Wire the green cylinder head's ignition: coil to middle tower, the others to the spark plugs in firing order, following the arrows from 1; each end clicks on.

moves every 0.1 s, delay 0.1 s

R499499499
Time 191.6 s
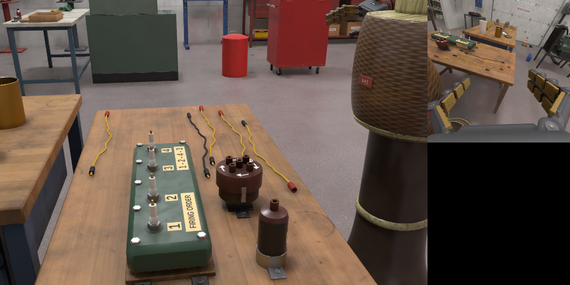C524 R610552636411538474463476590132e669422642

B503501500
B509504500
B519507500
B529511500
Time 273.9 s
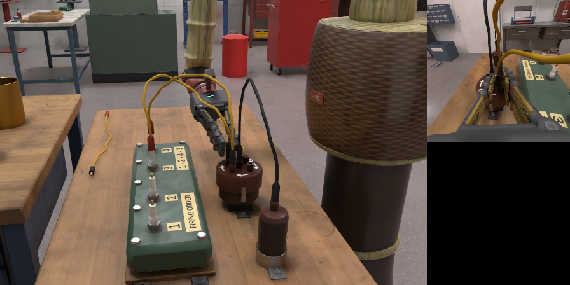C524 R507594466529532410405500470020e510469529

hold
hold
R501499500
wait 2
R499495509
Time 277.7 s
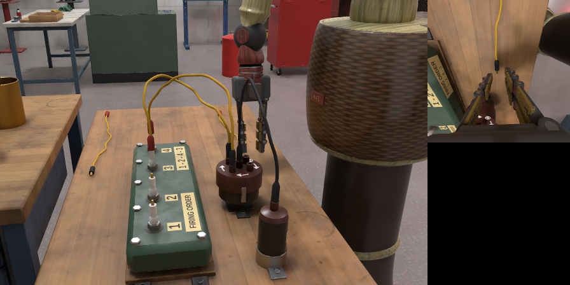C524 R523610502503599483599500517031e552441519

hold
hold
hold
R500499501
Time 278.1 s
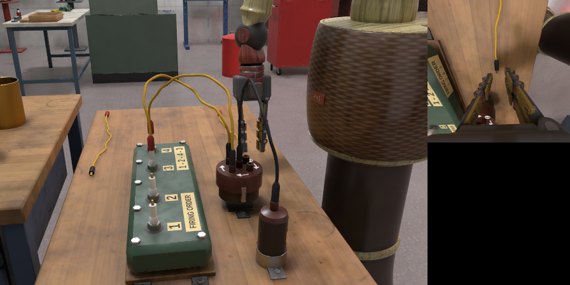C524 R524609502503599483599500517031e552441519

hold
hold
R501500502
R499506504e491507502
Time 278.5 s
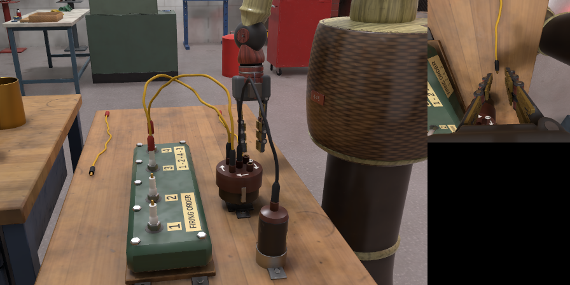C524 R523609502503599483599500517031e552441519

R497514507
R496522507499500500500
R496525506e481524502
R499523504e478520499
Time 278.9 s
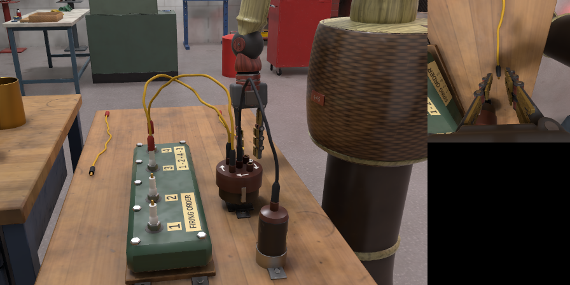C524 R522616504503598483599500517031e549446520

R500518502
R501513500
R502508499
R501504500
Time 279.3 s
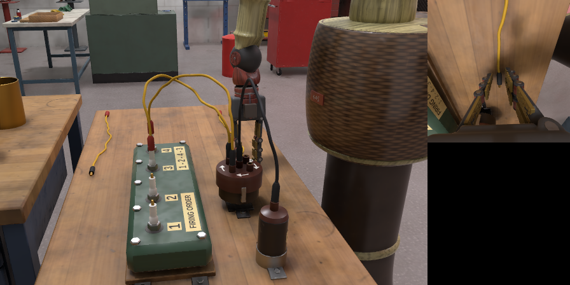C524 R521624504503598483599500517031e544454520

hold
R501503500
hold
R501502500499500501469
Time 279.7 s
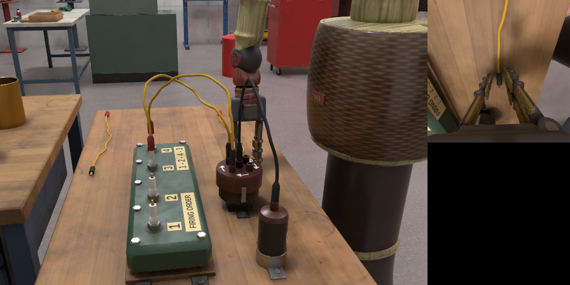C524 R522624504503599483599500517030e543454520

R501501500
R501500500
hold
hold
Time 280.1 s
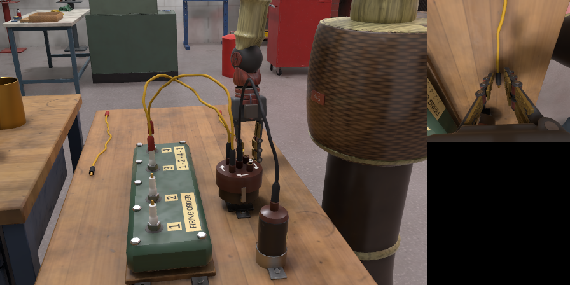C524 R522624504503598483599500517022e543454520

hold
hold
R501488500500499499500
R503476499501498498500
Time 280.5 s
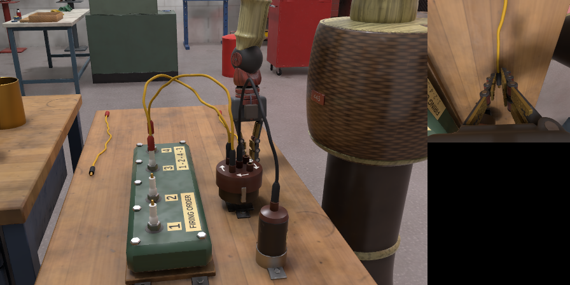C524 R522624504503598483599500517012e544455520

R510463497502495495500
R520455494503491490500
R528455489506488486500
R533460485509487484500
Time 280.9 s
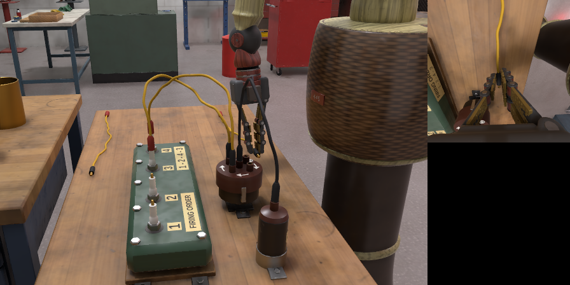C524 R526609502513598487596491526012e540441517

R537464480513486483500
R539466475519484484500
R538470471524483487500
R533476467527483492500
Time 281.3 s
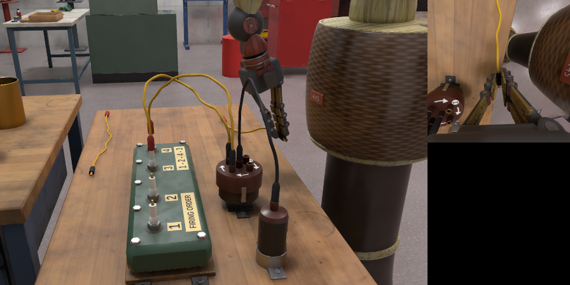C524 R541595493533594512585465540012e536428498

R525480464529483497500
R517484463529483503500
R509487463528482508500
R503490464525482512500
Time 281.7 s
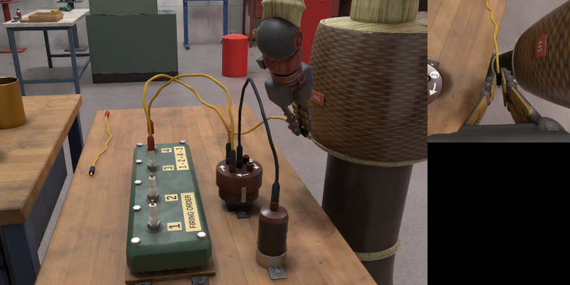C524 R550588477526580555575448541012e550431467

R498492465523482516500
R493493468520481520500
R488494471516480523500
R484495474513479525500
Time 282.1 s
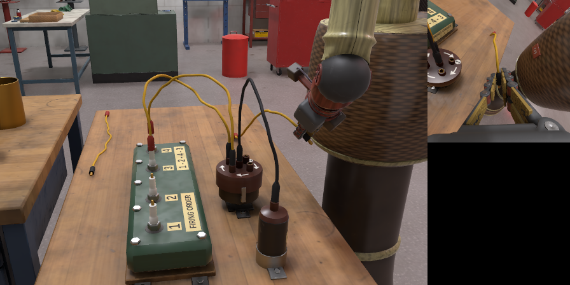C524 R549585463492560579576452544012e568443445

R481496478510478526500
R478497481507477526500
R475499485503477526500
R472501489500476526500
